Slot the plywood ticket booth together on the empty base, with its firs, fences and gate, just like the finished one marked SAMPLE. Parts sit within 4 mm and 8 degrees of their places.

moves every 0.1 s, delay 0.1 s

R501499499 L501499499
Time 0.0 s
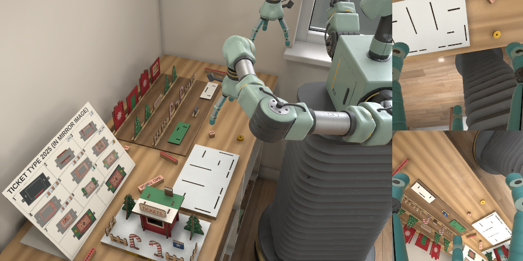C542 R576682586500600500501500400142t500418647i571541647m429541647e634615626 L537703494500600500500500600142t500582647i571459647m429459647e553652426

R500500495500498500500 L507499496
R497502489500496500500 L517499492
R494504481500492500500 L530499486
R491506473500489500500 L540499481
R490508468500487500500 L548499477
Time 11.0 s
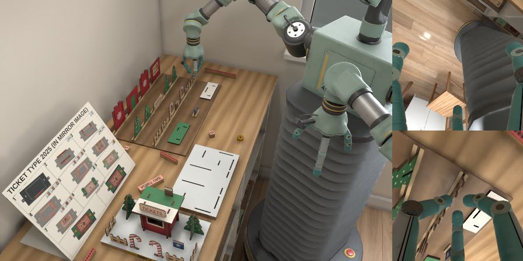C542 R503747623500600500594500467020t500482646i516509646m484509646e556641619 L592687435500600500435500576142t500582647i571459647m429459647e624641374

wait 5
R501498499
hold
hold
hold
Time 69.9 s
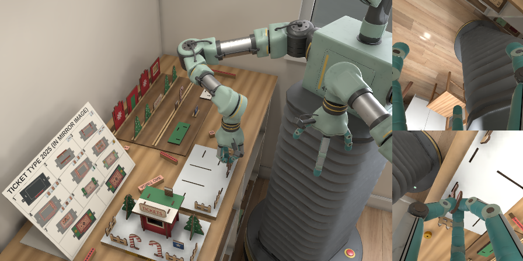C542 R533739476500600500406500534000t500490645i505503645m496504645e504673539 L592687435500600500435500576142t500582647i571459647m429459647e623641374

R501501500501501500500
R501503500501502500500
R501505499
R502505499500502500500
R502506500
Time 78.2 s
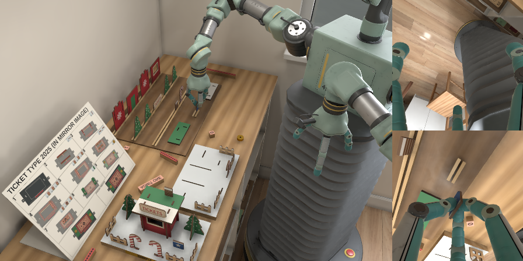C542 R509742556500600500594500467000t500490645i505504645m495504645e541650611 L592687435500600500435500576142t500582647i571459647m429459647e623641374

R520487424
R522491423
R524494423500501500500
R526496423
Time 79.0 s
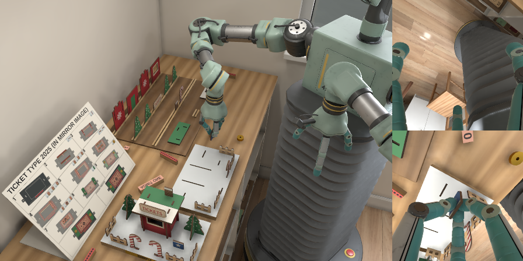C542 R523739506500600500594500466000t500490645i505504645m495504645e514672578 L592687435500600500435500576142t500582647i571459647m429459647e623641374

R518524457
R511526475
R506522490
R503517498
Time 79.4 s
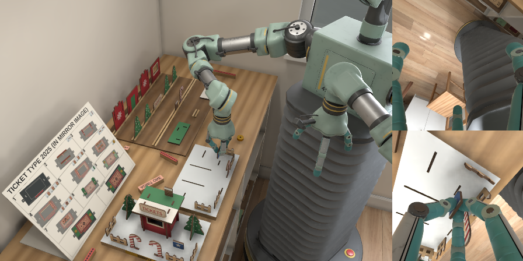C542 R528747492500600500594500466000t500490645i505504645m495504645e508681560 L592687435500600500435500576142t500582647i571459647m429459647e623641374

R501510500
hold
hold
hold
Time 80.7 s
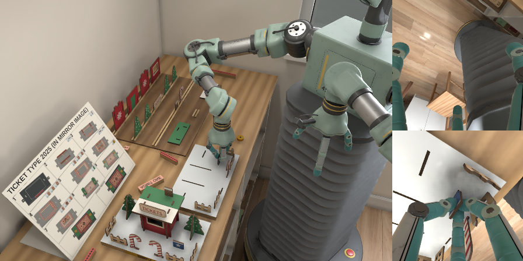C542 R528753492501600500594499465000t500490645i505504645m495504645e509685559 L592687435500600500435500576142t500582647i571459647m429459647e623641374

R501502500
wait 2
R501500500
R501502500t500524484i472483473m528483474
R501503500t500509496i489493493m511493493
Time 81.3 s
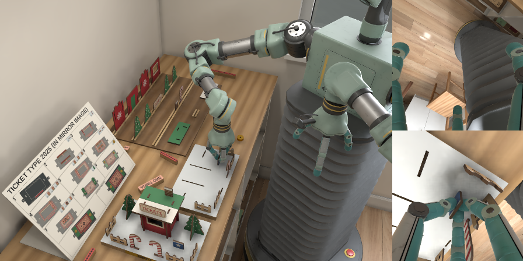C542 R528754492501600500594499465000t500490645i505504645m495504645e510686559 L592687435500600500435500576142t500582647i571459647m429459647e623641374

Rt500499500i501500500m499500500
R502501501t500498500i501501500m498501500
Rt500497499i502501499m498501499
Rt500497499i503501499m497501499
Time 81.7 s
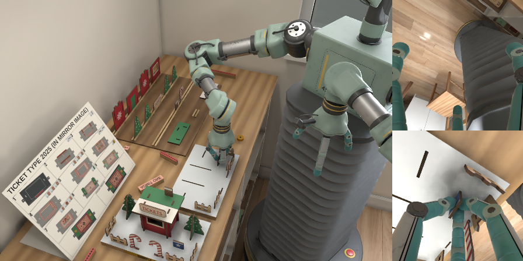C542 R528755492501600500594499465003t500488646i507505646m493505645e510686559 L592687435500600500435500576142t500582647i571459647m429459647e623641374

R501499500t500494500i507503500m494503500
Rt500495501i507503501m494503502
Rt500498501m495502502
Ri503502501m497501501
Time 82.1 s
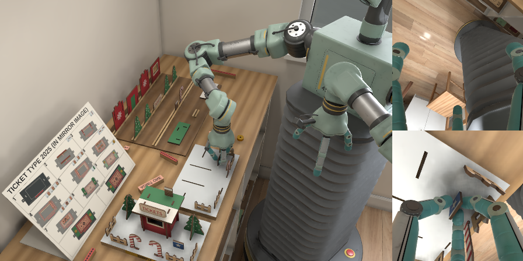C542 R528756492501600500594499465015t500482646i512507646m488508645e510687559 L592687435500600500435500576142t500582647i571459647m429459647e623641374

R502496500
R503492500
R503484500i501500500m499500500
R502475500
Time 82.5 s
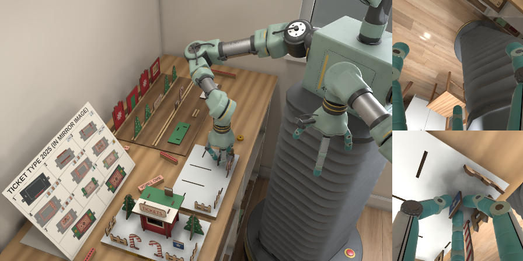C542 R529755492501600500594499465019t500482646i515509646m485509646e510686559 L592687435500600500435500576142t500582647i571459647m429459647e623641374

R498465506
R493459517
R485459534
R478465553
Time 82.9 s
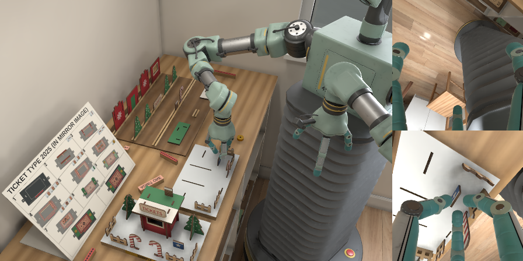C542 R528745494501600500594499465019t500482646i515509646m485509646e509681561 L592687435500600500435500576142t500582647i571459647m429459647e623641374

R472472567
R469479575
R468484577500499500500
R468488578
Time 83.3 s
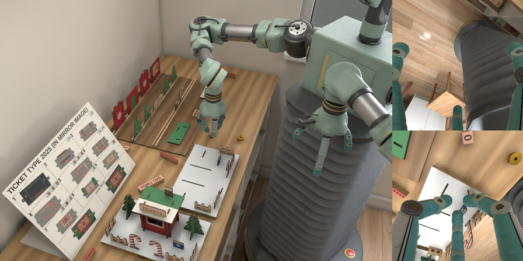C542 R520736513501600500594499465019t500482646i515509646m485509646e515670583 L592687435500600500435500576142t500582647i571459647m429459647e623641374

R468490578
R469491579
R469491579
R470492580500500501500e542473534
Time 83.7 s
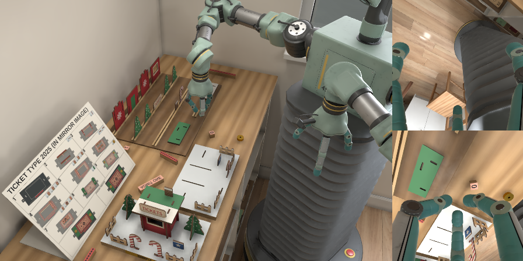C542 R509732538501600500594499466019t500482646i516509646m485509646e531657603 L592687435500600500435500576142t500582647i571459647m429459647e623641374

R471493580
R472495580
R474499577501499501500
R475503573
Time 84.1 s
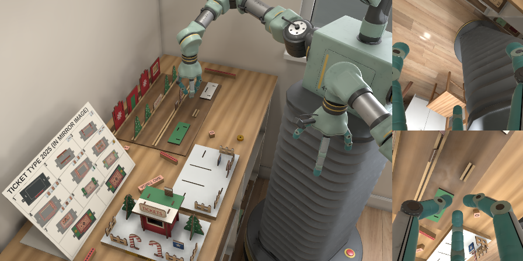C542 R499731565501600499594499466019t500482646i516509646m485509646e545648614 L592687435500600500435500576142t500582647i571459647m429459647e623641374

R480508561501499501500
R486513543e503502502
R493515525e499505500
R498514511e497506499
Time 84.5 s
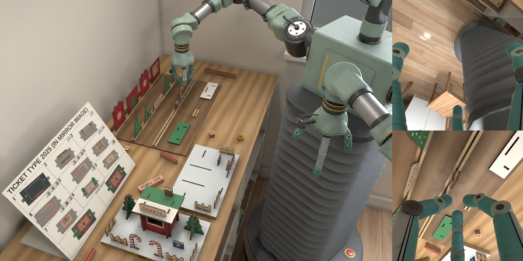C542 R492733586500600500594500467019t500482646i516509646m485509646e549646616 L592687435500600500435500576142t500582647i571459647m429459647e623641374

R500509504e497506499
R501504501e497504499
hold
hold
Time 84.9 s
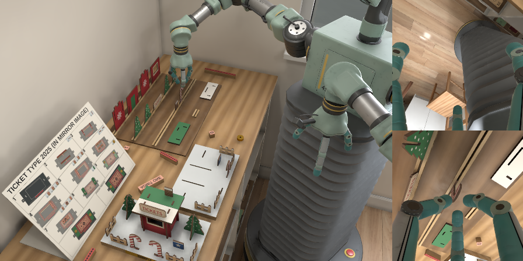C542 R491737589500600500595500467019t500482646i516509646m485509646e549647616 L592687435500600500435500576142t500582647i571459647m429459647e623641374

hold
hold
R502502500
R502505500
R502511500
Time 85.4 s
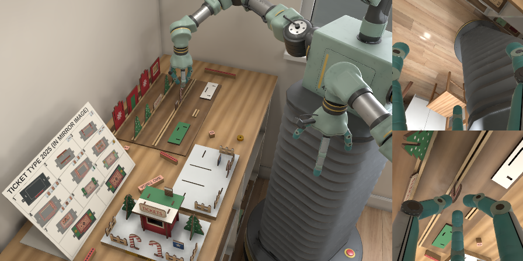C542 R491738589500600500594500467019t500482646i516509646m485509646e549647616 L592687435500600500435500576142t500582647i571459647m429459647e623641374

R502514500t500504500i497498500m503498500
R502514500i496498500m504498500
R501511500t500504500i496498500
R501506500t500504500i496498500m504498500
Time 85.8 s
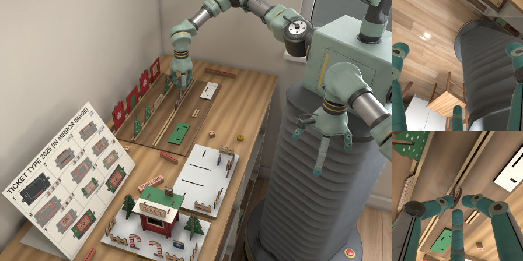C542 R491743589500600500594500467013t500485646i513507646m487507646e547648615 L592687435500600500435500576142t500582647i571459647m429459647e623641374

R500502500t500504500i496498500m504498500
Rt500504500i496498500m504498500
Rt500499500i496497500m500499500
Ri495497500m499500500
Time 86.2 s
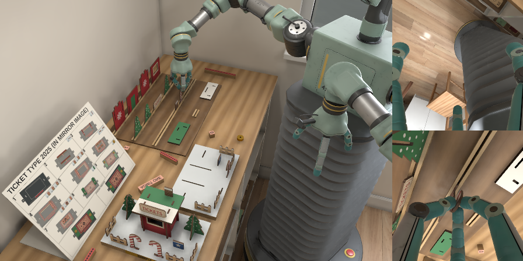C542 R491744589500600500594500467006t500489647i509506647m491506647e546649615 L592687435500600500435500576142t500582647i571459647m429459647e623641374

Ri495496500
Rt500509496i492494494m509494495
Rt500523488i478486481m525485482
R501493500t500532478i468480465m535480466
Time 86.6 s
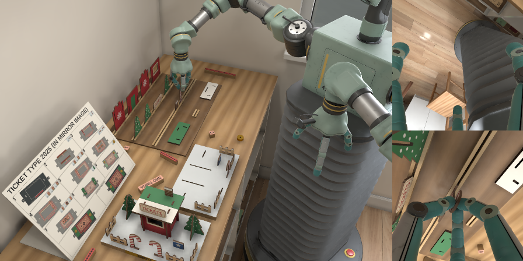C542 R491744589500600500594500467002t500488646i505504646m492504646e546649615 L592687435500600500435500576142t500582647i571459647m429459647e623641374

R501483500t500533475i466479461m536479462
R503472495t500532476i465479461
R507464484m535479463
R512463467
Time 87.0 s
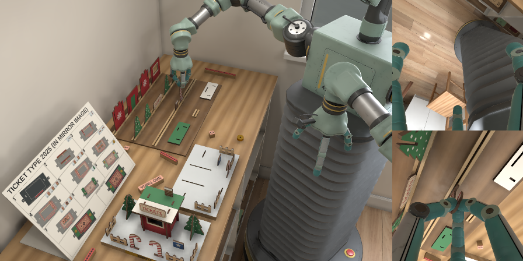C542 R491739589500600500594500467000t500491645i504504645m495504645e548648616 L592687435500600500435500576142t500582647i571459647m429459647e623641374

R517468448
R522475434
R524483426e478514488
R525488423
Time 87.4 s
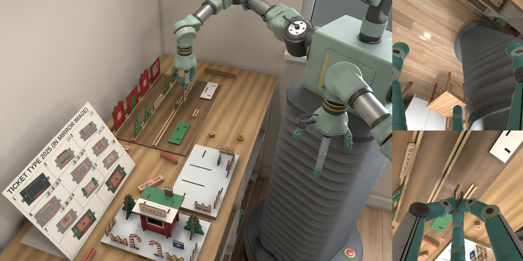C542 R496729572500600500594500467000t500491645i504504645m495504645e548646615 L592687435500600500435500576142t500582647i571459647m429459647e623641374

R525492422
R526495422
R526496422
R527496422
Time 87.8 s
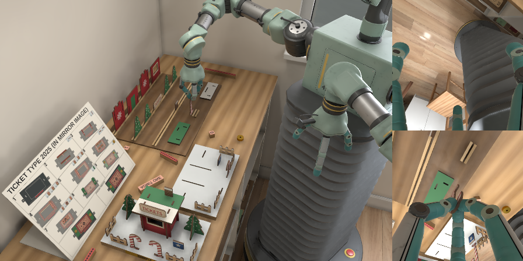C542 R504727546500600500594500467000t500491645i504504645m495504645e537652609 L592687435500600500435500576142t500582647i571459647m429459647e623641374

R526496422
R526496422
R526496422
R526496422
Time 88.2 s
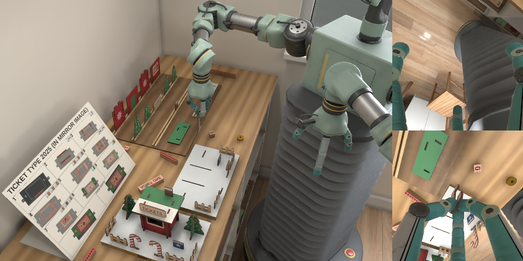C542 R511726521500600500594500467000t500491645i504504645m495504645e522662593 L592687435500600500435500576142t500582647i571459647m429459647e623641374

R526496422500501500500
R526497422
R526499422
R527501422
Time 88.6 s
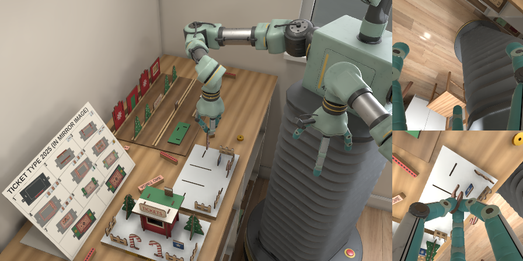C542 R519725495500600501594500466000t500491645i504504645m495504645e509671567 L592687435500600500435500576142t500582647i571459647m429459647e623641374

R526505423
R525511428
R522519437
R517525453
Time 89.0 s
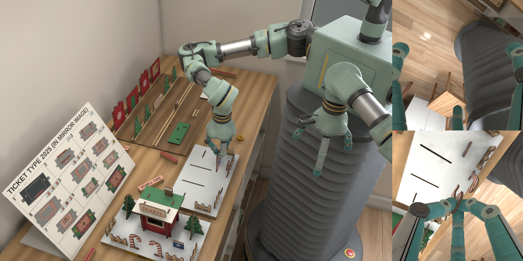C542 R527728470500600501594500466000t500491645i504504645m495504645e504676539 L592687435500600500435500576142t500582647i571459647m429459647e623640374

R510527472
R505523488
R502517497
R501511500
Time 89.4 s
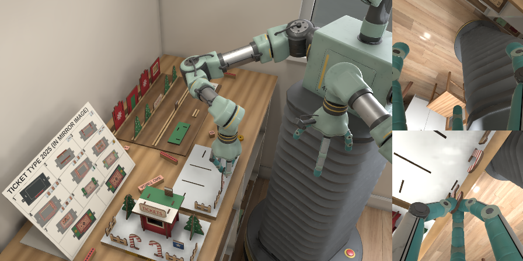C542 R530736460500600501594500466000t500491645i504504645m495504645e507682526 L592687435500600500435500576142t500582647i571459647m429459647e623640374

hold
hold
hold
hold
hold
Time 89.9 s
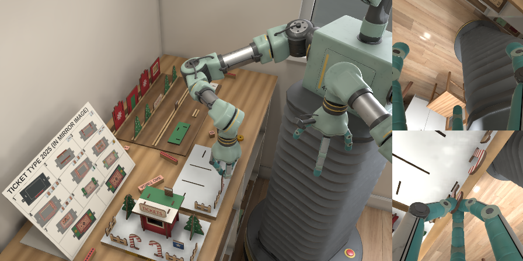C542 R530739460500600500594500466000t500491645i504504645m495504645e507684526 L592687435500600500435500576142t500582647i571459647m429459647e623641374

R501500502499500502500
R501502502499499503500
R501504502500499503500
R501505501
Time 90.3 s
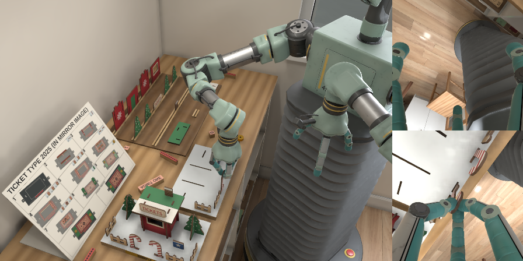C542 R530739460498600500594502467000t500491645i504504645m495504645e507684526 L592687435500600500435500576142t500582647i571459647m429459647e623641374

R501506500500500501500
R501507500
hold
hold
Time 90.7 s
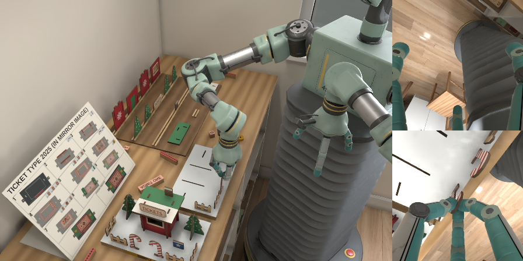C542 R529742460497600500594503467000t500491645i504504645m495504644e508685526 L592687435500600500435500576142t500582647i571459647m429459647e623641374

hold
hold
R501501501
R501502501t500525484i472482473m528483475
R501503501t500509495i489493492m511493493
